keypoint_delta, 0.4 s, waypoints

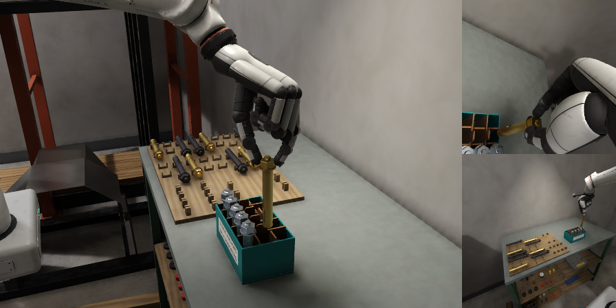R 56 300 687, -3 98 -21, 98 -2 -21, 7, tips 22 48 176, 23 88 178, 9 64 89, -14 61 79, -31 60 72. Base. Camera 553, -1 40 92, 100 3 0

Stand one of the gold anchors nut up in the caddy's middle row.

R496556498506501506493501508t501512497i502487496m500499500r500500500l501500500 B500500500
